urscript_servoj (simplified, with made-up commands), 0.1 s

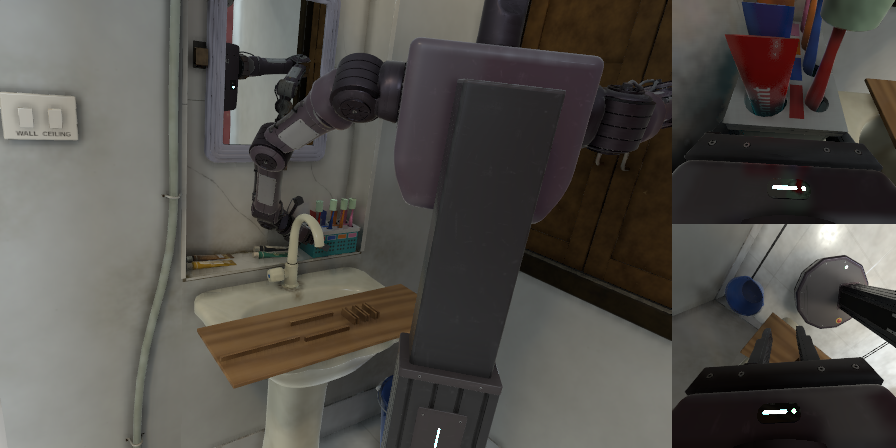R joints 101 41 -117 129 -69 -6 87, 335 -136 253, 0 1 -100, -100 3 0, 34. L joints 46 46 -98 39 16 46 -109, 599 356 86, 58 -64 -50, -74 -67 0, 96. Torso joints 832. Base. Camera -797 138 623, 94 11 -31, 15 -98 11
right: servoj([1.7586, 0.7078, -2.0348, 2.2536, -1.2023, -0.1047, 1.5200])
right: rq_move(176)
left: servoj([0.8012, 0.7998, -1.7145, 0.6776, 0.2768, 0.7981, -1.8978])
left: rq_move(32)
set_torso([0.832])
set_base([0.000, 0.000, 0.0000])

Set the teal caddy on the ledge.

right: servoj([1.7596, 0.7085, -2.0342, 2.2559, -1.2032, -0.1047, 1.5216])
left: servoj([0.7921, 0.7966, -1.7052, 0.6712, 0.2843, 0.8045, -1.8983])
left: rq_move(17)
set_base([0.000, 0.000, -0.0002])
